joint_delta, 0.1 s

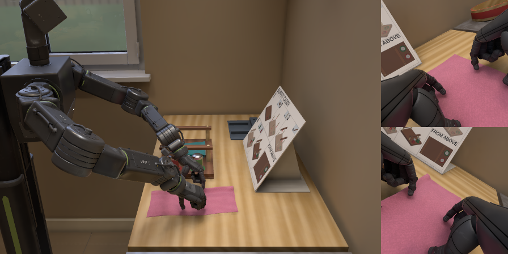R joints 86 66 -120 108 34 -30 88, 509 -275 20, 2 26 -97, 100 -8 0, 33, tips 13 8 104, 13 70 105, 5 36 62, -8 34 56, -18 33 50. L joints 64 2 -90 74 38 -49 72, 526 -172 21, -11 -30 -95, -95 32 0, 33, tips 12 -8 104, 13 -70 105, 5 -37 62, -8 -33 56, -18 -32 50. Torso joints 714. Base. Camera 359 -1248 700, 14 91 -38, 99 -16 -2

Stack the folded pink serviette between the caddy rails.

R483495506491483505513500i500500500m500500500r500500499l500500499 L490495497488491510501501t500500500i500500500m500500500r500500500l500500500 B500500500
